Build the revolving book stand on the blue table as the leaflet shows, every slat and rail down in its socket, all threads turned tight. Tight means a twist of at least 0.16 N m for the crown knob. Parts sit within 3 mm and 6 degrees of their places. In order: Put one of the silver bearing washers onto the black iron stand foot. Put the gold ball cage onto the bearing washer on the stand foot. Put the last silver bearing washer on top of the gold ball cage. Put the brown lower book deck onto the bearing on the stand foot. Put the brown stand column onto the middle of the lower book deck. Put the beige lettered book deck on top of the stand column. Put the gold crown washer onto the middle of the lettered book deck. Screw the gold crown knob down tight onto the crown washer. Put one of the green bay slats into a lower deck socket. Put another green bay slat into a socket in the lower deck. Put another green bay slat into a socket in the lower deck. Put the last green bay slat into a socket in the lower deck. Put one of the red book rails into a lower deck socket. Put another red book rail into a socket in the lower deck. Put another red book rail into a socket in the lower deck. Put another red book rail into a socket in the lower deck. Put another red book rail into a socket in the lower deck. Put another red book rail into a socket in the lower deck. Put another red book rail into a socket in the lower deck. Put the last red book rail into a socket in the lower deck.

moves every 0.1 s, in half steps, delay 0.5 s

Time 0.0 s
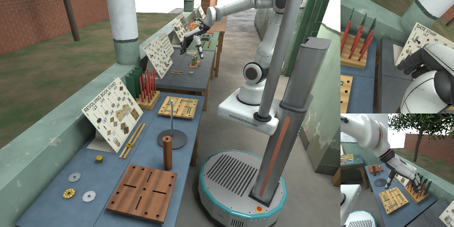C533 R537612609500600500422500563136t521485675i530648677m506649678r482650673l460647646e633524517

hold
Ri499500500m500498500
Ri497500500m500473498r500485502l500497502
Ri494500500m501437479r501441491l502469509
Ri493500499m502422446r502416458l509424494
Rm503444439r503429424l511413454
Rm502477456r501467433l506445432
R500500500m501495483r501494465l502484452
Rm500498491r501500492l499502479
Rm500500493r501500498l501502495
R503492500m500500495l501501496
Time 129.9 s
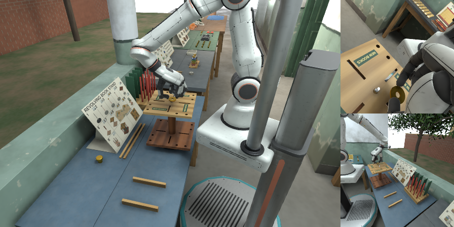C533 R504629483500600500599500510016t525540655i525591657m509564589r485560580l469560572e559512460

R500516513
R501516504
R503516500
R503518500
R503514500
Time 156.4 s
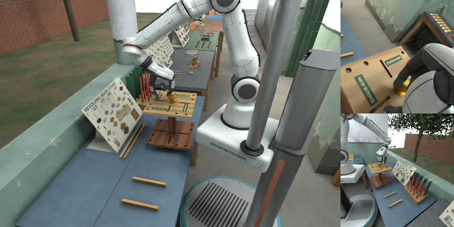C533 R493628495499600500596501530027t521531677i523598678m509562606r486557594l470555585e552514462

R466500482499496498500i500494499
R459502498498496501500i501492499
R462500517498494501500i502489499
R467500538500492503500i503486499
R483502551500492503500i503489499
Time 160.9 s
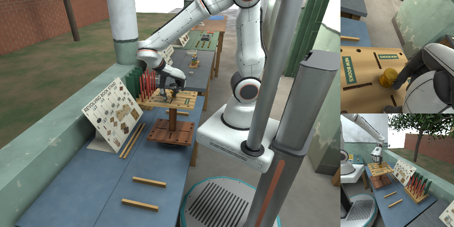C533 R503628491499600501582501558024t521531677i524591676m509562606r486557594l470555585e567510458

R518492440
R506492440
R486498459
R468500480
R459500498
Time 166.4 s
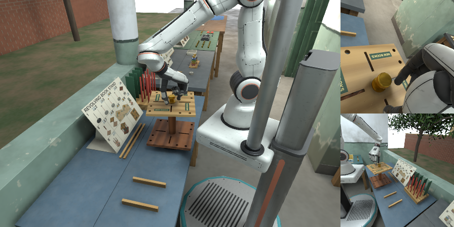C533 R504628481499600500581501558031t521531677i522604678m509562606r486557594l470555585e569510457

R500500550i502499500
R517504545i502500500
R531506534
R540506513i501507501
R540506498i501510502
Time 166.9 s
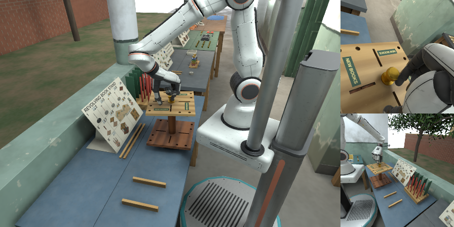C533 R496628482501600499582500557030t521531677i520603678m509562605r486557594l470555585e560512457

R529502481i501510502
R516500463i500502501
R496500459i499499500
R480500467i499497499
R467500483
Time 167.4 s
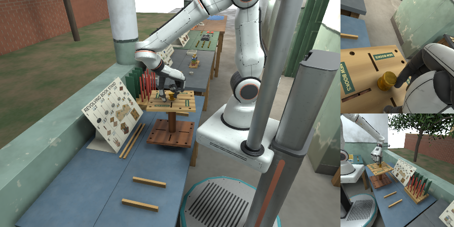C533 R503628488500600500582500558029t521531677i522600678m509562606r486557594l470555585e565511458

R462500498
R466500516
R473498530
R488498542
R501500551
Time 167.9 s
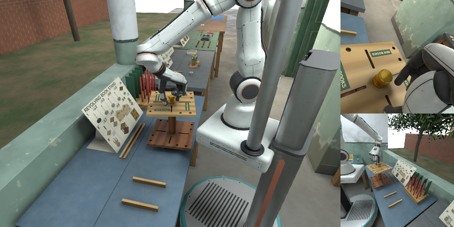C533 R502629480500600500581500558030t521531677i522603678m509562606r486557594l470555585e567510457

R519504550
R533506545i501503501
R549506524i501508502
R556504505i501511503
R541502496i501508502
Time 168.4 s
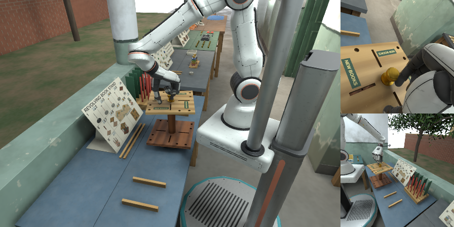C533 R496628484501600500582500557029t521531677i520600677m509562605r486557594l470555585e560512457

Ri499500500
hold
R503500500i499497499
R501500502t500503500i500495499
R487500506t500505500i500493500
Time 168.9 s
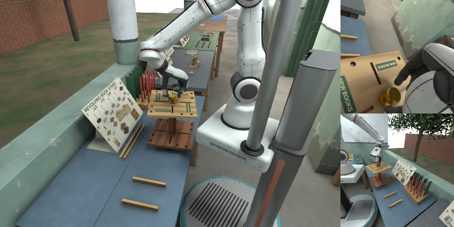C533 R507629490499600500581501558031t521531677i522604679m509562606r486557594l470555585e569510458

R473500512t500505500
R478500511t500504500i500495500
Rt500504500i500493500
R501498502500500500500t500504500i500493500
Rt500504500i500494500
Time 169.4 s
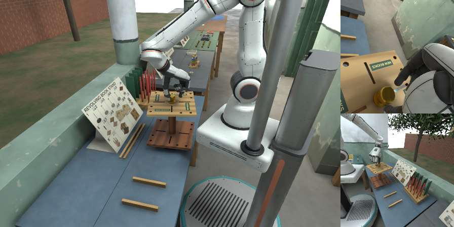C533 R507629490500600500581501558028t521533677i521601678m509562606r486557594l470555585e571510458

Rt500505500i500500499
R502500499t500502499i500494498
Rt501510497i502486496m500500497r500501497l501501497
Rt501517495i503477494m500499495r500500496l501501496
Rt502520494i504475493r500500496
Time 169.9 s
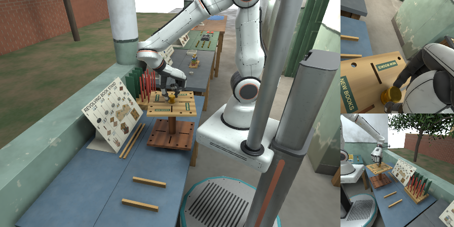C533 R503629492500600499581500558017t521539677i522593679m509562606r486557594l470555585e566510458

Rm500500495r500500496l501501496
R500500500500502500500m500500495r500500496
R500500500500516500500r500500496l501501497
R500500500498532501500m500500496r499501496l500501497
R500500500498542501500m500500496r499501496l500501497
R500500500498544501500
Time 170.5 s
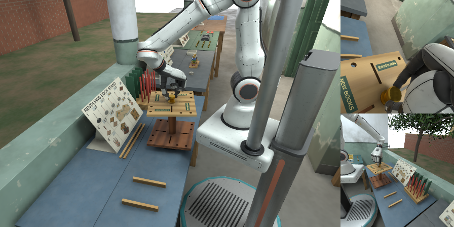C533 R504629492500600500581500558014t522541676i522591678m509562602r486557590l470556581e566510458

R499500498498544501500t505520495m500500496r500501496l500501497
R500500497498542501500
R500500497498528501500t507520495i502477493m500501497l500501497
Rm500502498r499502498
hold
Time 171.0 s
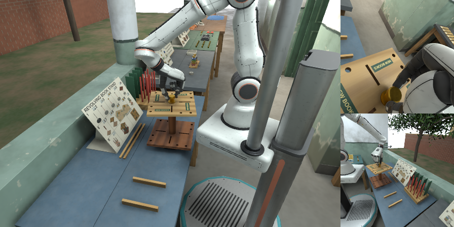C533 R504629492500600500591500541014t519541676i523591678m509562595r486558584l470558576e562511460

R499500498t509521494r499502499
R501500502500500500500
hold
hold
hold
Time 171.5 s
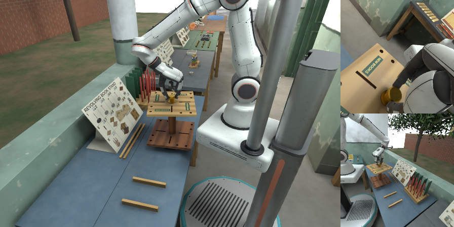C533 R504629492500600499599500514015t517541676i522591678m510563590r486559580l469559572e558512462

R501500502500500500500
hold
Rt510521494i503479493
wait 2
R500498500t505511498i501489498r501500500l499500500
R499498498498504501500t499500500i500500501
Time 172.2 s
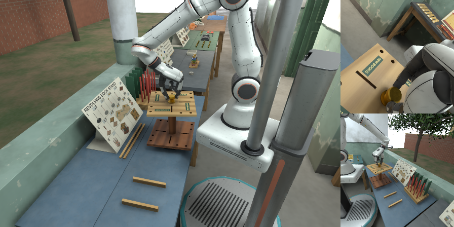C533 R504629492500600500599500515015t518541676i522590678m510564589r485560579l469559572e558513462

Rt500499500i500501500
R500500500t500498500i500501499
Rt500497500i500501499
Rt500497500i500501500r499500500l501500500
Rt501492500i500508500m500498504r499500504l501500502
Rt502493500i500510499m500497506r499498505l502497507
Rt503495500i500508499m499497511r500496506l502496507
Ri500502500m499499510r500498508l501499505
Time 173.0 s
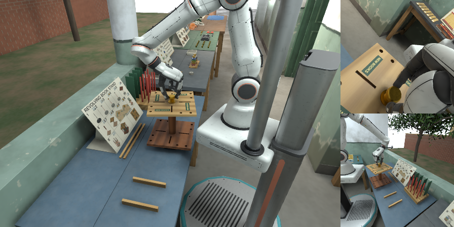C533 R503629491500600499599500514018t518539676i522594679m510564589r486560579l468559572e558513462

Rm499501509l500500504
Rr500500506l500501504
Ri500499500r500500503l500500502
Rr500500503l501500502
hold
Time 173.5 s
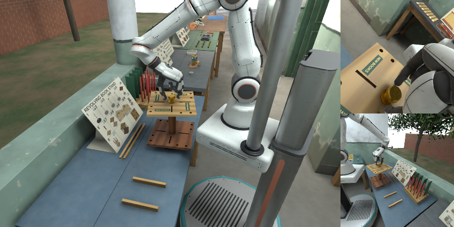C533 R503629491500600499599500514030t520531676i521603678m509561596r486558585l469556578e558513462

hold
R503488500l500499501
R503468500
R488458508501498502500
R461460519501494502500
R432474531502490499500m500500501
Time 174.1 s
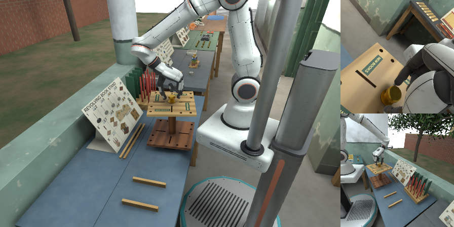C533 R503629491500600499599500514030t521531676i522603678m509561605r486557593l469557583e558513462

R410494539500488497500
R400506546500486500500
R398508547501486502500
R401506544501484502500
R401508544503484503500
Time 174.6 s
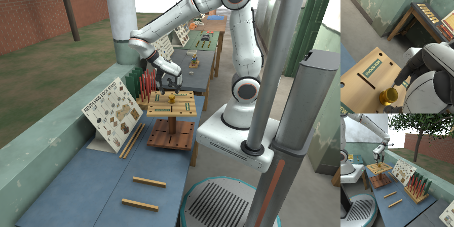C533 R499621493499600499599501516030t521531676i522603678m509561605r486557594l469556584e559512462

R417520538501488504500
R447540527501492504500
R472552516501494504500
R491554505
R501546502l501500500
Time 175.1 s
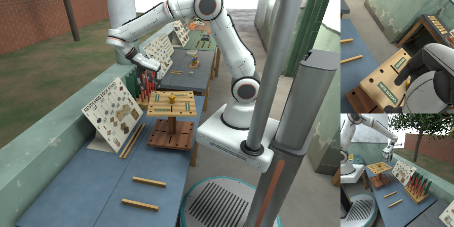C533 R473621505502600499596499528030t521531676i522603678m509561605r486557594l469556584e536523468

R504536502
R501520502
R503508500
hold
hold
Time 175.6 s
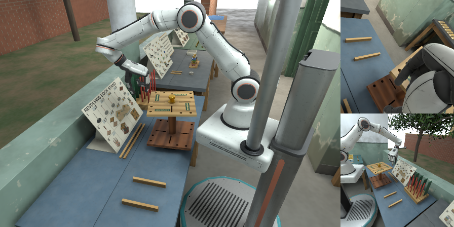C533 R459632511501600499594499535030t521531676i522603678m509561605r486557594l469556584e524533471

hold
R513496500
R523496499501500502500
R523496502
R515496508
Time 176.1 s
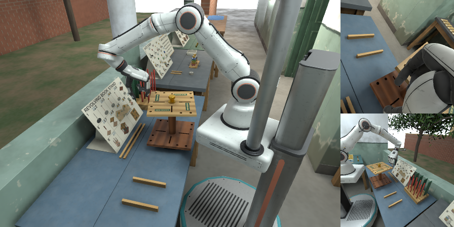C533 R459638511500600500594500535030t521531676i522603678m509561605r486557594l470556584e523534472

R510498512
R509498511
R511498509
R511498509
R512498511
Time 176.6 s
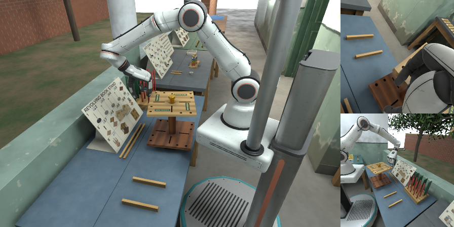C533 R462637511499600500594501535030t521531676i522603678m509561605r486557594l470556584e525531471

R512498511i499499500
R512498508
R512498508
hold
hold
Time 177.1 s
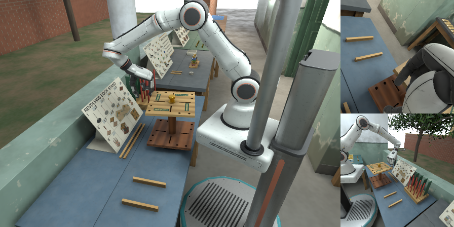C533 R464637514499600500594501535030t521531676i522603678m509561605r486557594l470556584e526531472

hold
R491494502
R481482506
R485448504
R498420501
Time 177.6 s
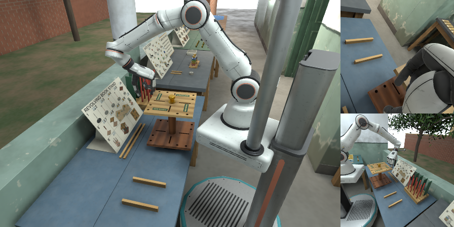C533 R467637516499600500594501535030t521531676i521602678m509561605r486557594l470556584e528530473

R504422499
R504444499
R503472500
R503492500
hold
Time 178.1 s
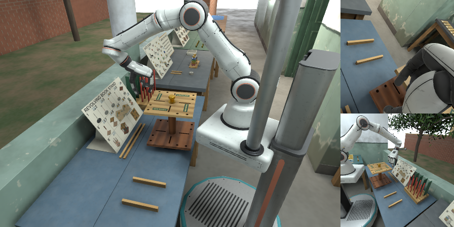C533 R463632517500600500594500535030t521531676i521602678m509561605r486557594l470556584e527530473

hold
hold
Rt500495501i501507501m500501506
Rt500481503i500522502m499503527
Rt501470502i508536501m498531559
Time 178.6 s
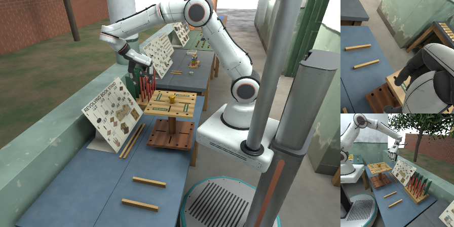C533 R463619516499600500594501535030t521531676i521602678m509561605r486557594l470556584e530528472

Rt501461498i510535498m499576564
Rt500471496i506522497m499574542
Ri506511497m502549512
Rm502523500
hold
Ri501503499m501508500
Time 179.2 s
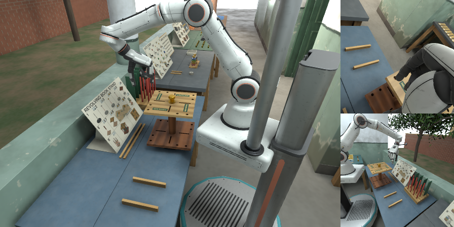C533 R464620516500600500594500535061t521513679i523625681m507565636r486557594l470556584e530528472

B501497500
B504490500
B509480500
B513470499
B517462499
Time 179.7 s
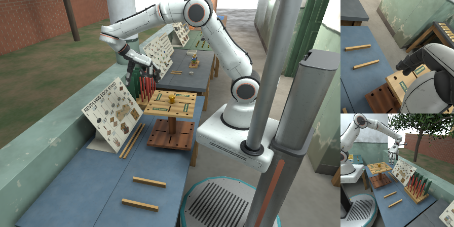C533 R464620516500600500594500535136t521485675i533645678m509647678r486557594l470556584e530528472

B520455499
B523449499
B525443499
B526441499
B526440499
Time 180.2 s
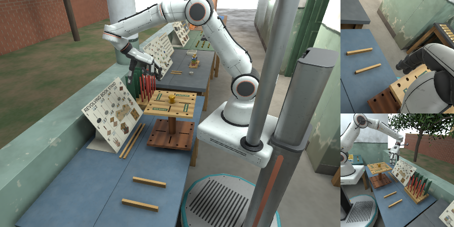C533 R466619525500600501594500535136t521484675i534646678m509649678r486557594l470556584e533528481

B526439499
B525442498
B524445498
B522451499
B519458500
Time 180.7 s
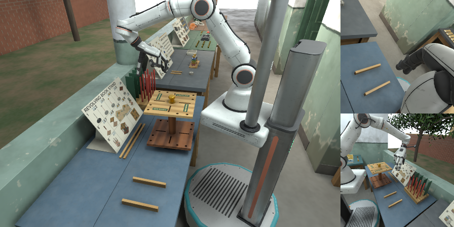C533 R474620556500600500594500534136t521484675i534647678m509649678r486557594l470556584e540528511

B515465499
B511474499
B507484500
B503493500
hold
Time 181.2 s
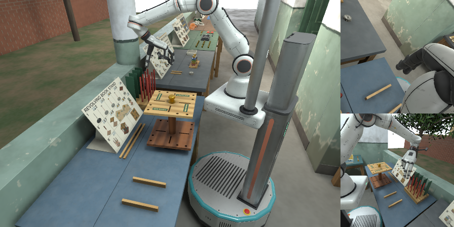C533 R483620589499600500594501534136t521484675i534647678m509649678r486557594l470556584e549528544

hold
hold
hold
hold
hold
